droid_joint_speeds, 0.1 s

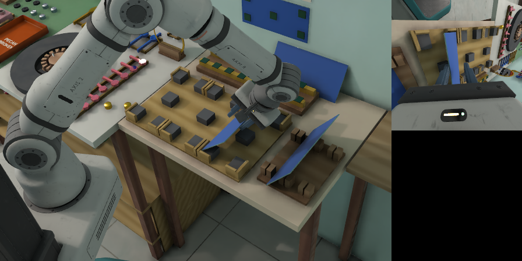R joints 69 39 99 28 69 -58, 321 -401 117, 27 52 -81, 37 72 58, 35. Torso joints 523. Base. Camera -527 -578 962, 67 23 -71, 22 -97 -11

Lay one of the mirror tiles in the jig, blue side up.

[0.07, 0.17, -0.11, -0.03, -0.04, -0.08, 0.69, 0.000, 0.000, 0.000, 0.00]
